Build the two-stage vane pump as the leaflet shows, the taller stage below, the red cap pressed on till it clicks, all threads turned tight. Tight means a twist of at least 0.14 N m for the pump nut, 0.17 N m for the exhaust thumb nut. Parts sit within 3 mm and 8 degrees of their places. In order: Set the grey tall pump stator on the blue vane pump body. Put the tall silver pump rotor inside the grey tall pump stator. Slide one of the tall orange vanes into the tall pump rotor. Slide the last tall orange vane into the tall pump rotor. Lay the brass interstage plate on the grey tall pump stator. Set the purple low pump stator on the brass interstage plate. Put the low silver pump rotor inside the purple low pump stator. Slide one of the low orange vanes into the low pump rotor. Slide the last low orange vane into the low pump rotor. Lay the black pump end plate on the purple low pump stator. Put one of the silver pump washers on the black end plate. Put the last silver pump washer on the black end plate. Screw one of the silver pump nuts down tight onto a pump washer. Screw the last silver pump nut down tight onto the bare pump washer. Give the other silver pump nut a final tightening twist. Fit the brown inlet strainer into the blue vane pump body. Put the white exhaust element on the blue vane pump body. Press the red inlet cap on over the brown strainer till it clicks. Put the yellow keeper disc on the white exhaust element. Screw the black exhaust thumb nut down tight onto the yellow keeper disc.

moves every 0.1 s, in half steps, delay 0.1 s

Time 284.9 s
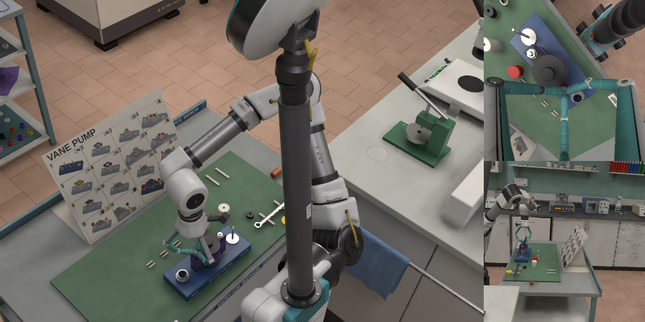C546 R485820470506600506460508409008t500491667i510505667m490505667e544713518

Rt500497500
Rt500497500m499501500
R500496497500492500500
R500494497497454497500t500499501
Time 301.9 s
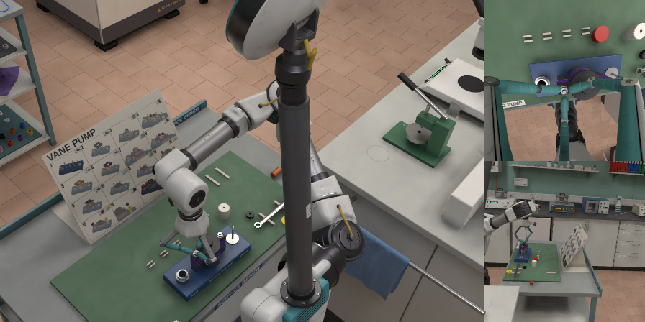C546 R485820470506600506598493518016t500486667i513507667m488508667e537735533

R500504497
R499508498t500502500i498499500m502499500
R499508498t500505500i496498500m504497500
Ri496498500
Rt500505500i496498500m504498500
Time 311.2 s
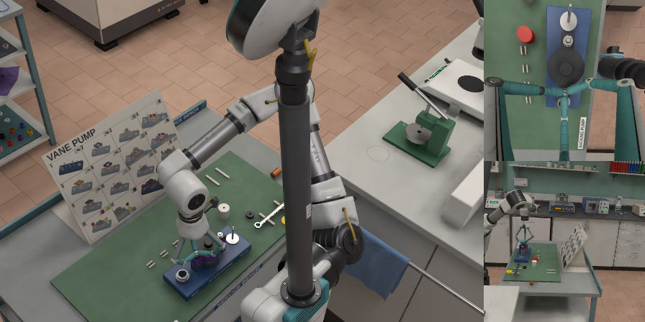C546 R485822470506600506534504406007t500492664i509506667m490506667e541721524

R500500497503514500500t500514491
R500500497503522500500
R500500497501526502500
R500500497501528502500
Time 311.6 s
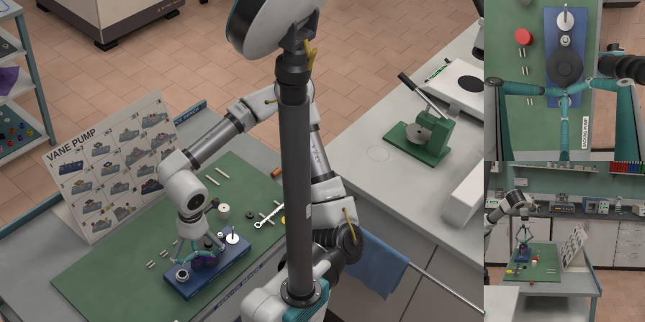C546 R485822470506600506527505404007t500492664i510505667m491506667e541720523

R500500497501528502500
R500500497503528503500i477489484m520486484
R500500497503528503500
R502500499503528503500
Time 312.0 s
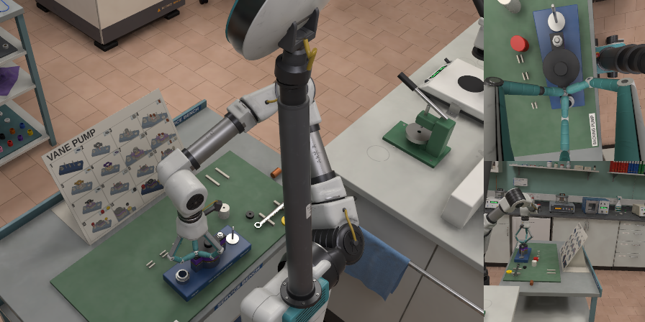C546 R485822470506600506513505401008t500492664i511505667m491506667e541719522

R500500497501530502500e507486489
R500500497501530502500
R502500496501530502500
R502500496503528503500
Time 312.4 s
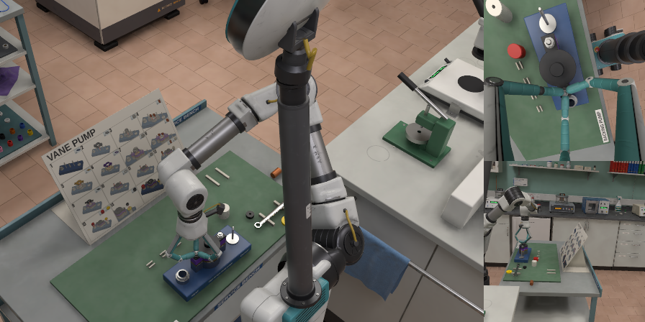C546 R485822470506600506498506400008t500492664i511505667m492507667e542716521

R503500497504528502500
R503500497504530502500i475491484m518484485
R503500497503530503500
R502500496501524502500
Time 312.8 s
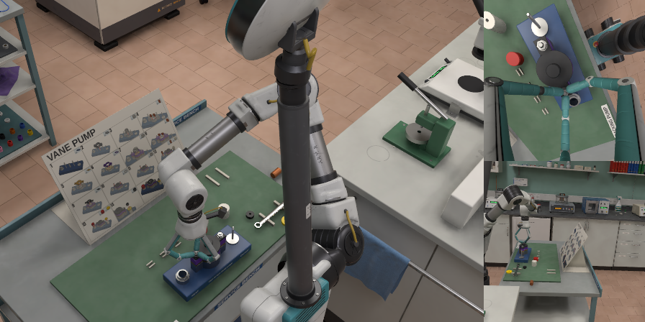C546 R485822470506600506483507402008t500492664i511504667m492507667e543714519

R502500496501516502500
hold
Ri473493484m518482485
hold
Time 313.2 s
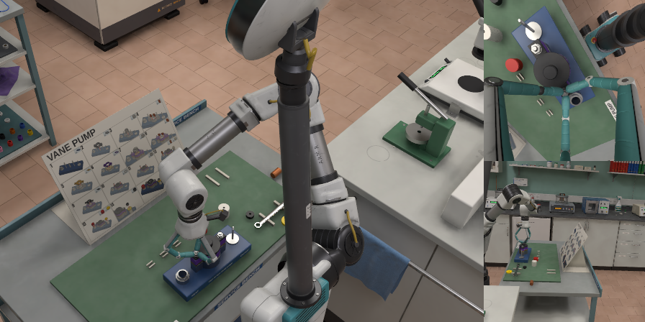C546 R485822470506600506473507404009t500491664i512503667m492508667e543713518

hold
R500500497501508502500
R500500497501516502500i473494483m517481484
R500500497503520500500
R500500497503522500500
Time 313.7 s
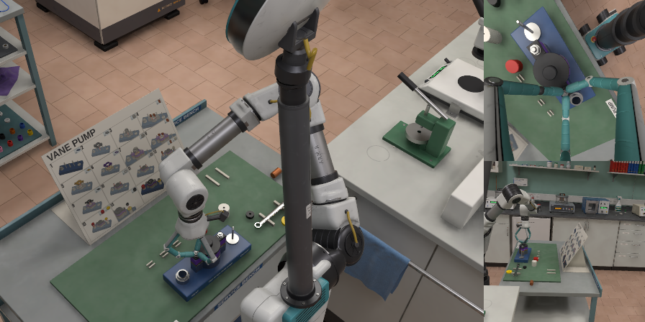C546 R485822470506600506470507405009t500491664i512503667m492508667e543713518

R500500497503524500500
R500500497501524502500i472496484m517479484
R500500497501524502500
R500500497501522502500m516478484
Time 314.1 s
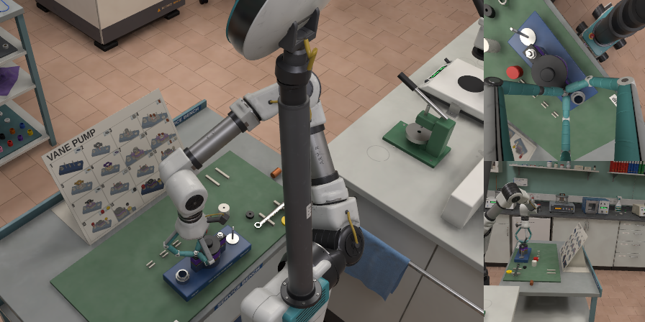C546 R485822470506600506459508409009t500491664i512503667m492509667e543712516

R500500497501516502500
Ri471498483m516476483
hold
hold
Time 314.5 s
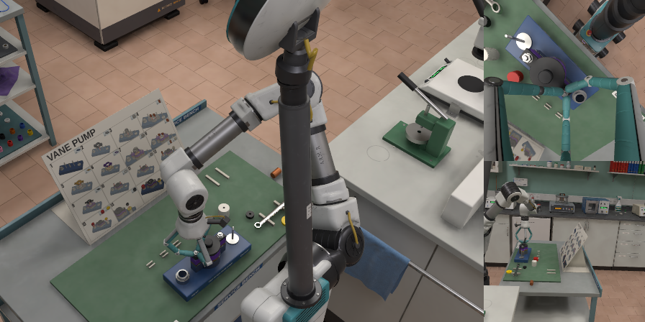C546 R485822470506600506451508413009t500491664i511502667m491509667e544711515

Ri471500483m516475483
hold
Rt500508496i486497493m510489493
Rt500499500i500499500m501500500
Ri501500500m500500501
Rt500498500i501501500m499501500
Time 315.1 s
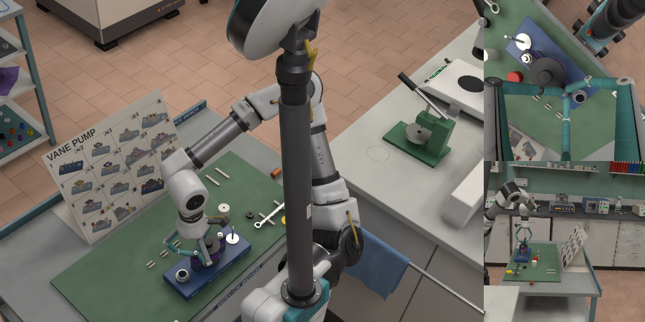C546 R485822470506600506450508414010t500491665i511502667m491510668e544711515

Rt500497500i502502500m498501500
hold
Rm498501500
hold
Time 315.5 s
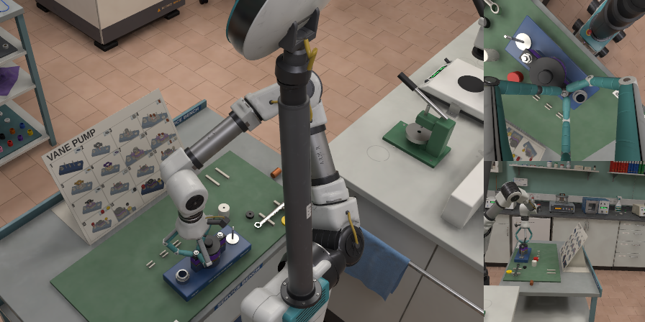C546 R485822470506600506450508414015t500488664i513503667m490511668e544711515

R500496497499480498500
R500490497497446497500
R500486497496414495500
R500488497495394494500t500499502i500502500m499498500
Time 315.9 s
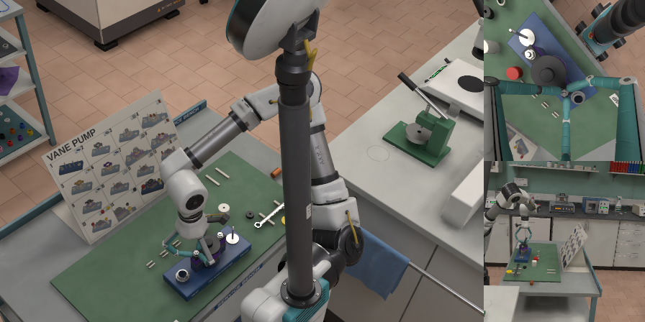C546 R485822470506600506465508407015t500488664i514503668m489511668e544712516

R500494497495406494500i500503500m499497500
R500498497496438495500t500498502i500503500
R499498498
Rt500499501i499501500m500499500
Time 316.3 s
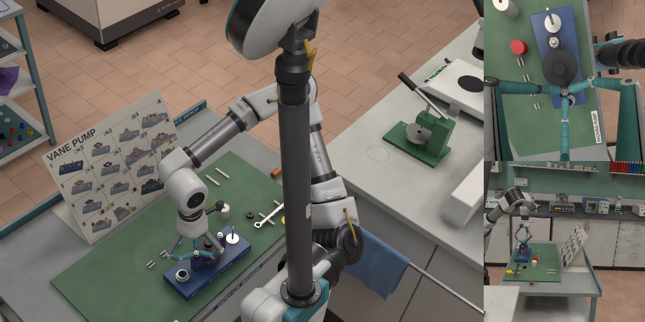C546 R485821470506600506511505401017t500486667i513506668m488508668e542718522

hold
hold
R500502497498504504500
R500504497494508508500
R500506497492508509500
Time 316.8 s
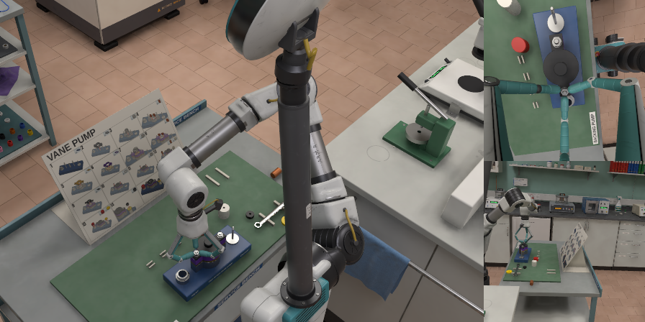C546 R485821470506600506513505401016t500485667i513507668m488508668e543718523

R500508497491504508500t500503500i497499500m502498500
R500506497t500505500i496498500m504497500
R500504497497500503500t500505500i496497500m504497500
R500500497t500501500i500499500m501500500
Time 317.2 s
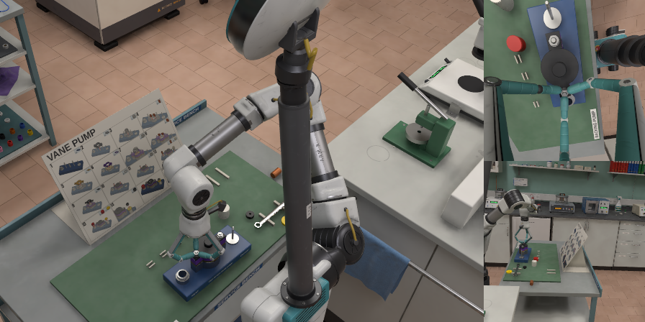C546 R485822470501600501510501400012t500488667i510506668m489506668e546720526

Rt500507495i490494494m509495494
Rt500515489i481489487m518490487
Rt500520485i475486481m524486481
R500498497500502500500t500518487
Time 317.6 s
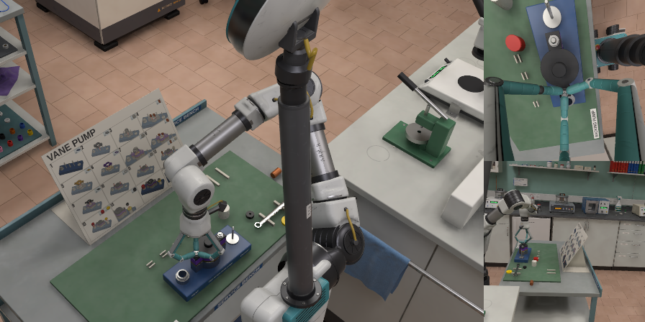C546 R485822470501600501510501400008t500491665i509505667m491506667e546721526

R499498496500504500500t500515491m525485481
R499498496500512500500i475486481e505494496
R499498496500518500500
R500498497501522502500
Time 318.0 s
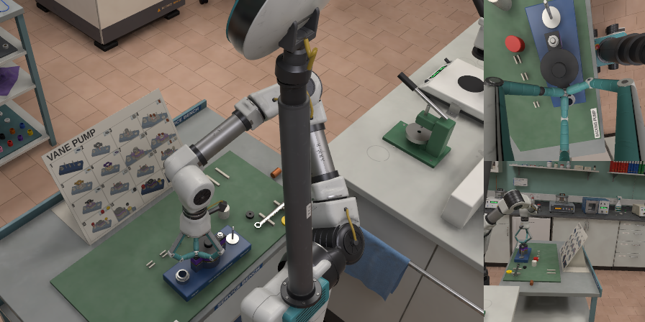C546 R485822470501600500507500400007t500493663i510506667m491506667e546720526

R500498497501524502500
R500498497500524500500
R500498497500524500500t500515492i474487480m525486480
R500498497500524500500
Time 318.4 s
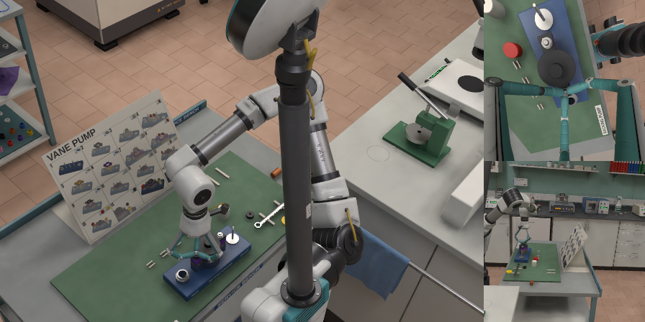C546 R485822470500600501495501400007t500493663i510505667m491506667e547718525

R499498496502526499500
R499498496502526499500t500514493i474487479
R499498496500526500500
R499498496501526502500
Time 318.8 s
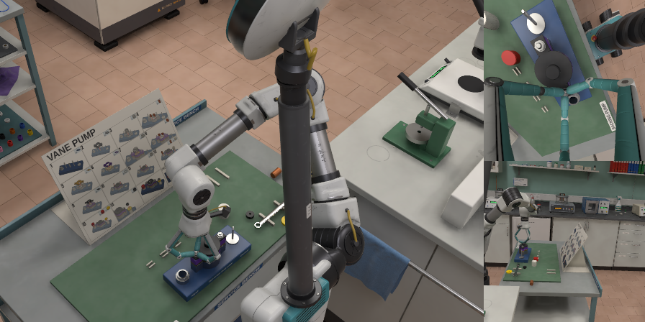C546 R485822470501600501482501402007t500493663i510505667m491506667e547717523

R500498497501524502500
R499498496500524500500
R499498496500526500500
R500498497500526500500t500513494i473488478m525486479
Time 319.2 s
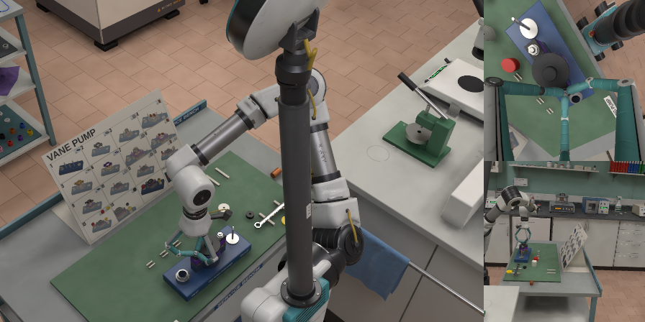C546 R485822470500600501469501405007t500493664i510505667m491506667e548716522

R499498496500524500500
R499498496500518500500
hold
hold
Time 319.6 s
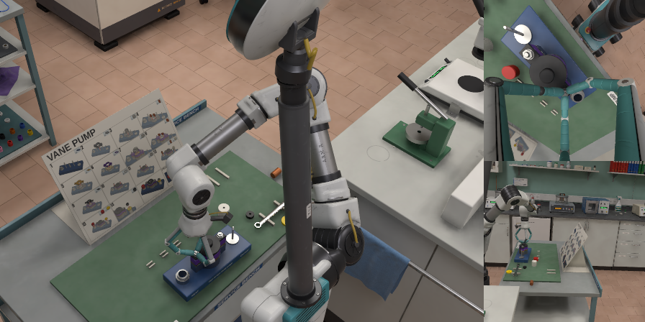C546 R485822470501600500457501409007t500493664i510505667m491506667e548714521

hold
hold
R500498497501510502500t500512495i472489477
R500498497501518502500
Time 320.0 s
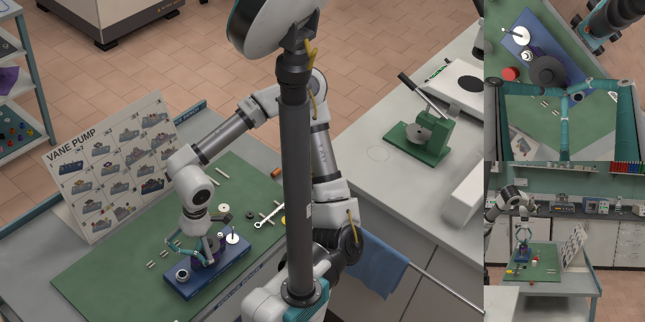C546 R485822470501600500456501410007t500493664i510505667m491506667e548714521

R499498496500524500500
R499498496500526500500
R499500496500528500500
R499500496500528500500
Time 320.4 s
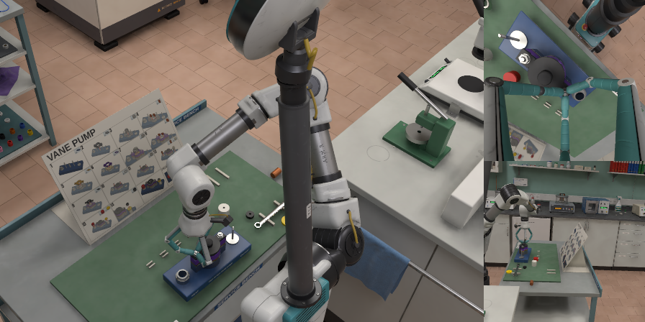C546 R485822470501600500447501415008t500492664i511505667m492507667e548713520

R500500494500528500500
R500500494500526500500t500512496i469491477m524484478
R500500494503520500500
hold
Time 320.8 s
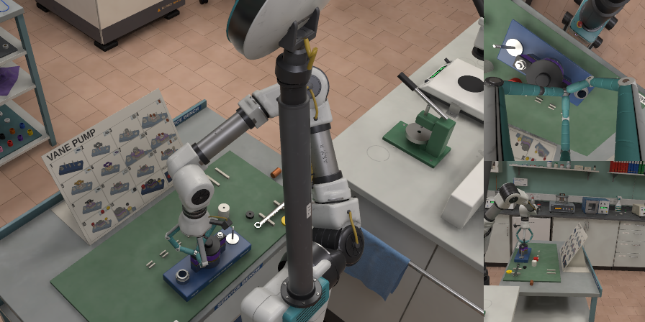C546 R485822470501600500434501425009t500492665i512504667m492508667e549711518

hold
Rt500512496i468492476m524482477
hold
hold
Rt500506498i483495489m513490489
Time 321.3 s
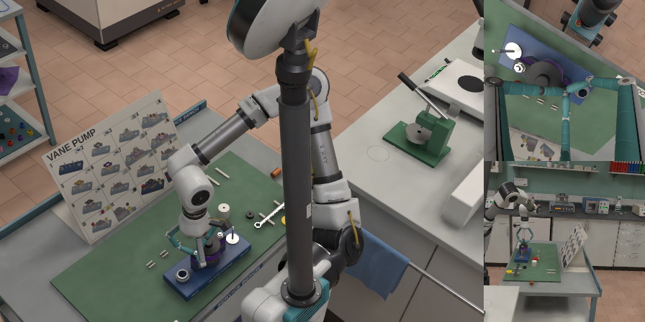C546 R485822470501600501432501427009t500492665i512504667m492508667e548711517

Rt500500499i499500500m501500500
Rt500499500i501500500m499500500
Rt500498500i501501500m499501500
Rt500498501i502502500m498501500
R502500496500500500500t500498501m498501500
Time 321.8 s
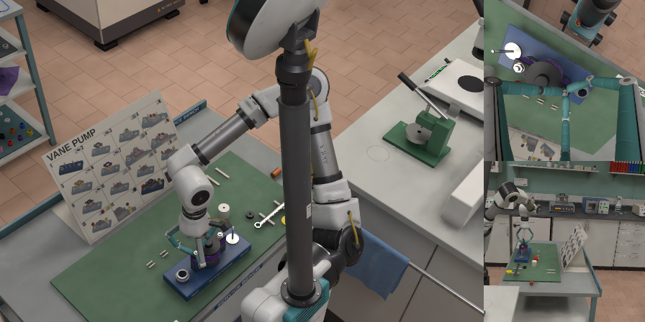C546 R484822470501600501431501428012t500490664i513505668m491508667e548711517

R502498496t500498501
R500494497
R500490497e508498501
R500486497e511496501
Re510498502
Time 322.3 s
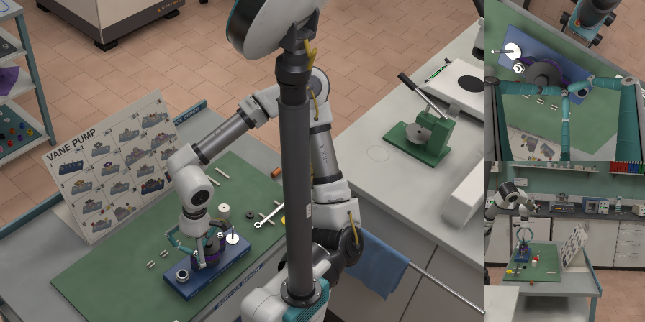C546 R485822470501600501431501428015t500488665i514505668m490509667e549710517

R502492499t500499501i499501500m498499500
Rt500498502
Ri499501500
Rm499499500
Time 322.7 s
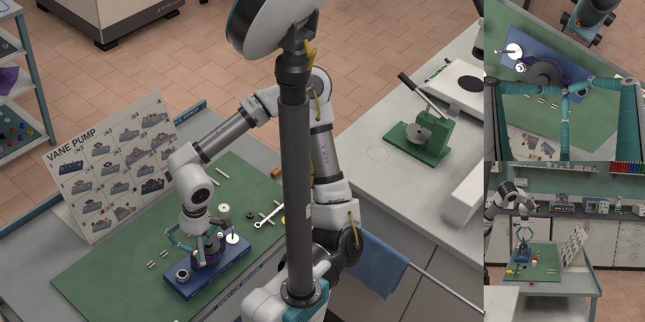C546 R485820470501600501431501428016t500486667i514506668m488508668e550710516

hold
Rt500498501i501501500m498500500
hold
R500494497t500500501i499500500m501500500
R500478497500498500500t500501500m501500500
R502460499500492500500i499500500
R507460502500460500500
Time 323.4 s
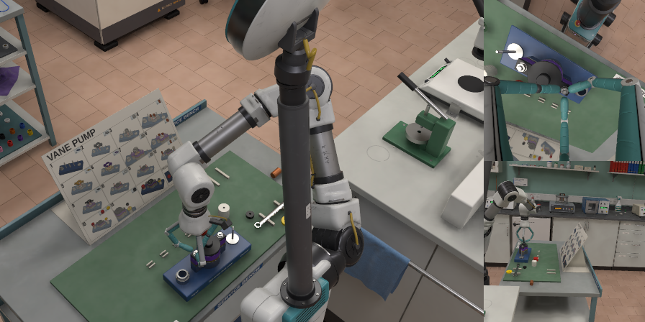C546 R485820470501600501431501427017t500485668i513507668m487508668e550710516

R511470507500426500500
R512484511500400500500
R513490512500388500500e510548552
R513494512500384500500e509548550
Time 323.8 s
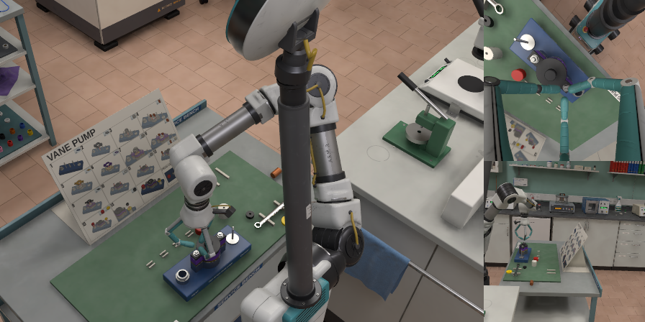C546 R486815471500600501458501409017t500485668i513507668m487508668e553713521

R515496511502384499500
R515498511502382499500
R515498511502382499500
R515498514500382500500e512552542
